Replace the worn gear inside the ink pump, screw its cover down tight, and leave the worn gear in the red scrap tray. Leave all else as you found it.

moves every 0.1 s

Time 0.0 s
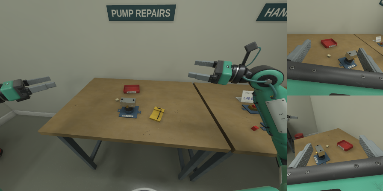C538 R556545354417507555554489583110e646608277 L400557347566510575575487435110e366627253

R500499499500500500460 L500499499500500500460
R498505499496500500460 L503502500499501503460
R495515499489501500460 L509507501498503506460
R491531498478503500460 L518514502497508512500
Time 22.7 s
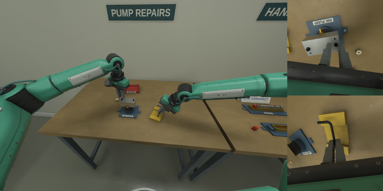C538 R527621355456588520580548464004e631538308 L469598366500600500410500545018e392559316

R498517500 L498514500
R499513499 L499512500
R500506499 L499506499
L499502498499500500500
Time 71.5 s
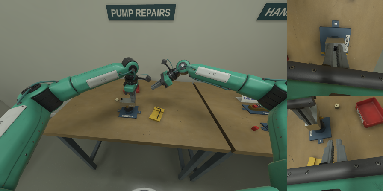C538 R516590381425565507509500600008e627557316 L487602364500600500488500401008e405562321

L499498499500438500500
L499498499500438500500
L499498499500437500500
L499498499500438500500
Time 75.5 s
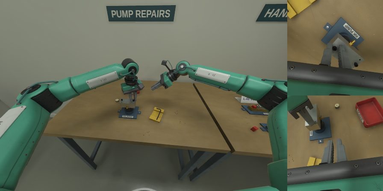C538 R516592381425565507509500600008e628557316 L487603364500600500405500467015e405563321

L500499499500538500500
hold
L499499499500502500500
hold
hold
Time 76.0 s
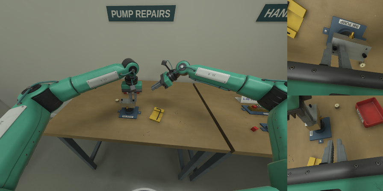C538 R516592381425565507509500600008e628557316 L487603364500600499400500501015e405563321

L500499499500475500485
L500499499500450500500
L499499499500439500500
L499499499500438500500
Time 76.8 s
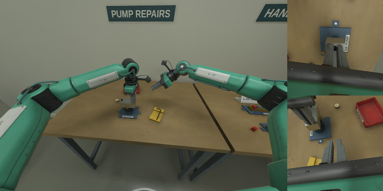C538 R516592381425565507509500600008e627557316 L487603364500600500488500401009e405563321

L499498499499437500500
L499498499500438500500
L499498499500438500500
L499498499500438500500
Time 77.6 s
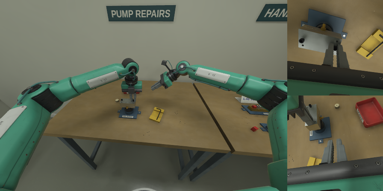C538 R516592381425565507509501600008e627557316 L487603364500600500599500510009e405563321

L499497499500438500500
L499499498500438500500
L500500498500437500500
L500500499499438500500
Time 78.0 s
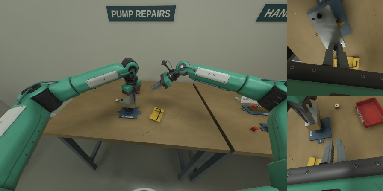C538 R516592381425565507509500600008e628557316 L487602364500600500554499584009e405563321

L500500499499438500500
L499499499499442500500
L499499499500462500500
L499499499500485500500
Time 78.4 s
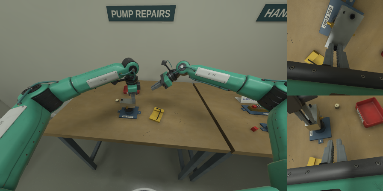C538 R516592381425565507509501600008e627557316 L487603364500600500481500598009e405563321

hold
L499499499500500500500
L499499499500500500510
L499499499500500500509
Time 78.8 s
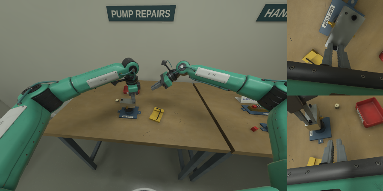C538 R516592381425565507509500600008e627557316 L487603364500600500479500598018e405563321

hold
hold
hold
hold
R499499499501500500540 L499486498500502499500
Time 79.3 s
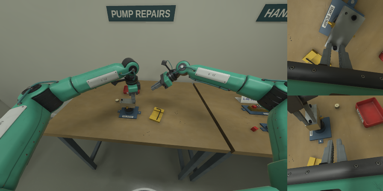C538 R516592381425565507509500600008e628557316 L487602364500600500479500598018e405563321

R499499499501500500540 L497475497500507498500
R499499498500500500540 L491478496501521495500
R498499497500500500530 L486490495502535491500
R488501493 L482497494503543489500
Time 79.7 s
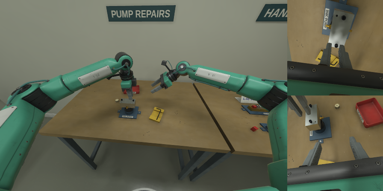C538 R515592381425565507510500600066e627557316 L483595363509600499515499599018e400561319

R475502488 L482498494505546488500
R461504480 L482498494507546488500
R451506474 L482498493508545488500
R447507471e473492518 L482498493511544488500
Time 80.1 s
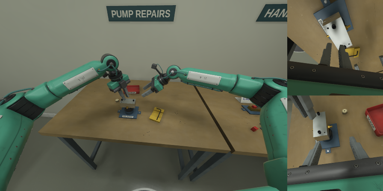C538 R499594372425565507509500600066e622556320 L476595360525597498570483569018e388568313

R449507471e470488518 L483498493512544488500
R459506477500500501500 L483497494514544488500
R471505484 L483497494516544488500
R486502491 L483497494518543488500
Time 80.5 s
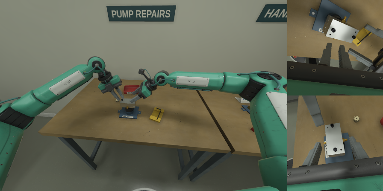C538 R483597364424565507509500600066e612552326 L469594358541591496591460510018e379574306

R496500496 L484497493519541487500
L483497494521540487500
L483497494523540487500
R500499499 L483497494524539487500
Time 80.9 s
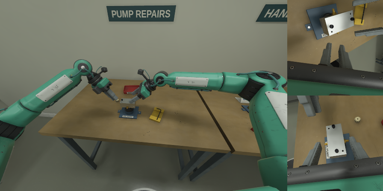C538 R483597364424565507510500600066e611552326 L462593356555583495569451447018e371582298

L483497494526538487500
L483497494527536487500
L483497493528535487500
L484497494529533487500
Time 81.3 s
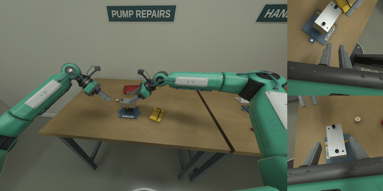C538 R483597364424565507510500600066e611552326 L455592354568573494522472407018e366589290

L485497495528529488500
L490497496521521491500
L494497497513513494500
L497498498508508497500
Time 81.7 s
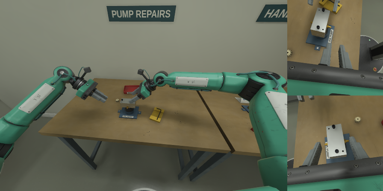C538 R483597364424565507510500600066e612552326 L450591353575566493494497400018e364594285

L498499498505505498500
L499499498503503499500
hold
hold
hold
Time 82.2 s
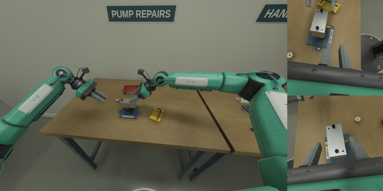C538 R483597364424565507510500600066e611552326 L450591353575565493490501400018e364595285

hold
hold
R501499500 L502499499
hold
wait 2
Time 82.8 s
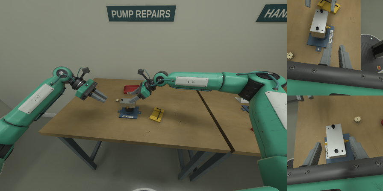C538 R483597364424565507510500600066e611552326 L450591353575565493490501400018e364595285

R496508499
R490517499
R487519499500499499500
R487516500
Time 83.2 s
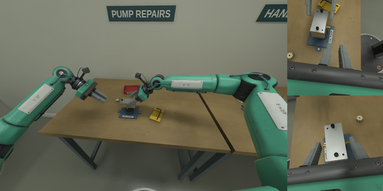C538 R479604364425565506509500600066e608554328 L450591353575565493490501400018e364595285

R489511500
R491509500
R495504499
hold
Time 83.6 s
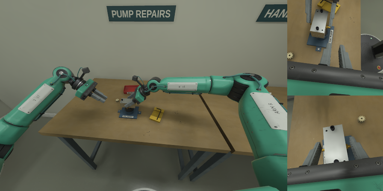C538 R476607365425565506509500600066e604556330 L450591353575565493490501400018e364595285

R500499499 L501499499
hold
R501499499500500501460
R501499499500500501460
R501499499500500500460
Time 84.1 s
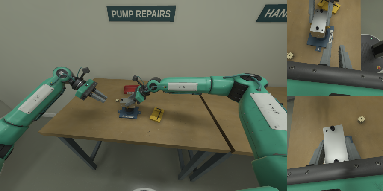C538 R476607365424565506509500600045e604556330 L450591353575565493490501400018e364595285

R501499499500500500490
R501499499500500500490
R501499499500500500490
hold
R501497499
R501496499
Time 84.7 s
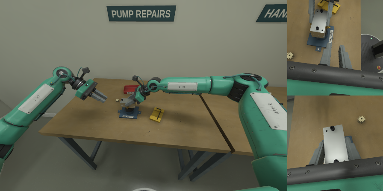C538 R476607364424565506509501600046e604556330 L450591353575565493490501400018e364595285

R501493499
R501492499
hold
R501497499
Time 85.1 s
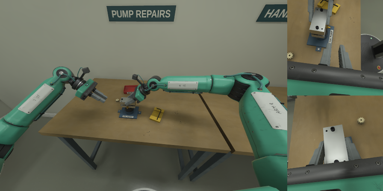C538 R476605365424565506509500600046e604555330 L450591353575565493490501400018e364595285

hold
hold
R501492499 L501499499500500500525
R501484498 L502499500
R502474497 L510501503
